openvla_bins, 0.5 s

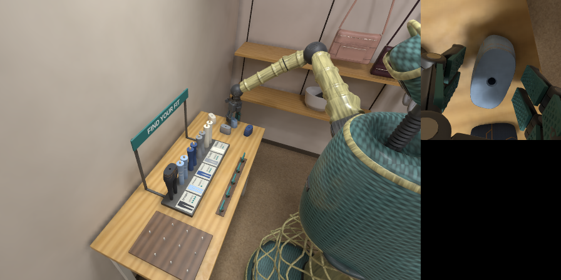R 165 -150 1549, -4 74 67, 86 -32 40, 68. Camera 963, 4 -74 -67

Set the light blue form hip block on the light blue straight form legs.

128 139 137 128 128 128 154
